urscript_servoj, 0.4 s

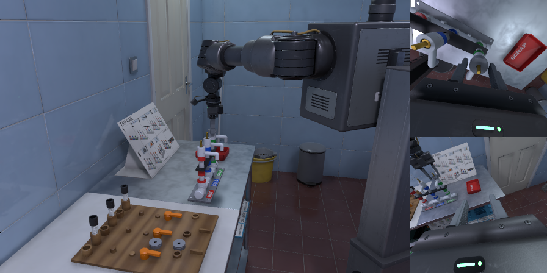R joints 81 54 -124 105 20 -7 -104, 605 -215 294, 66 67 -35, 71 -70 0, 48. L joints 88 15 -111 51 -72 11 15, 654 239 224, 0 0 -100, 92 -39 0, 47. Torso joints 932. Camera -646 788 682, 88 -35 -33, -37 -93 -1
servoj([1.4055, 0.9416, -2.1578, 1.8357, 0.3512, -0.1256, -1.8155]) # right
rq_move(144) # right
servoj([1.5322, 0.2559, -1.9297, 0.8821, -1.2594, 0.1989, 0.2617]) # left
rq_move(147) # left
set_torso([0.932])

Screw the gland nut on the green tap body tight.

servoj([1.5225, 0.2469, -1.9098, 0.8494, -1.2746, 0.1926, 1.2172]) # left
